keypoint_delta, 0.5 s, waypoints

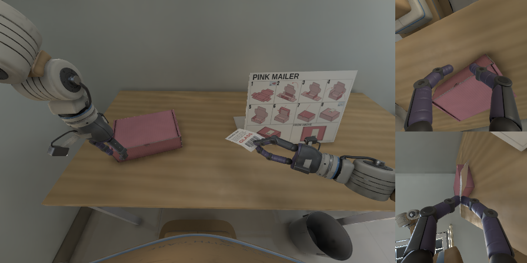R 190 349 245, -79 25 56, 20 97 -14, 0, tips 0 -7 145, 0 4 146. L -248 353 215, 0 100 0, -94 0 35, 29, tips 0 23 146, 0 -22 147. Base. Head 0 49. Camera 503, 0 76 65, 100 0 0

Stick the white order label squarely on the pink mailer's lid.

R500500501500500499500500499t500514493i500479488 L500500500496500502505500499t500501500i500499501 B507583493 E500500
